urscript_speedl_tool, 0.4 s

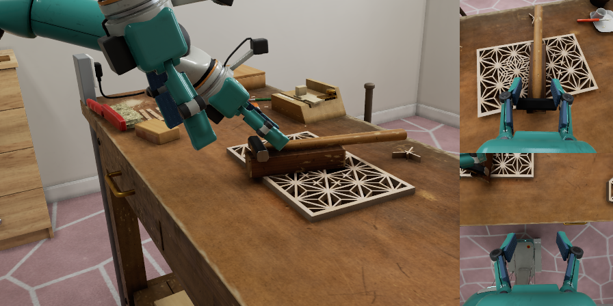R -56 167 500, 27 95 14, 44 0 -90, 74. L 60 270 748, 70 71 11, 16 0 -99, 54. Camera 1209, -2 37 93, 100 6 0

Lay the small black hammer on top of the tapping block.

speedl(in_tool([0.000, 0.000, 0.000, 0.00, 0.00, 0.00]), a=5) # right
rq_move(60) # right
speedl(in_tool([-0.006, -0.051, -0.188, 0.00, 0.00, 0.00]), a=5) # left
rq_move(110) # left
